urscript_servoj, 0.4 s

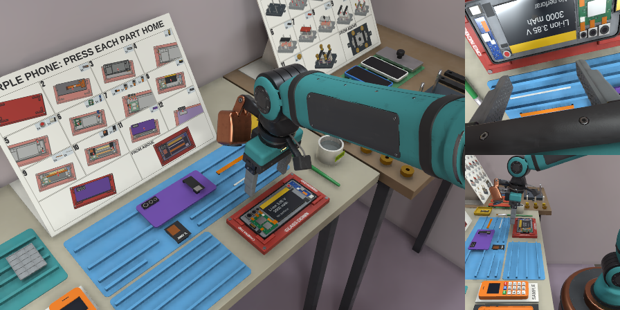R joints 34 -8 120 2 61 -13, 488 -282 36, 11 -4 -99, 36 93 0, 82. Camera 264 336 702, 32 -66 -68, -90 -44 0
servoj([0.5938, -0.1423, 2.1030, 0.0284, 1.0669, -0.2338])
rq_move(65)

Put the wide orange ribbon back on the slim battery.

servoj([0.5956, -0.0313, 2.0108, 0.0803, 0.9014, -0.2690])
rq_move(0)
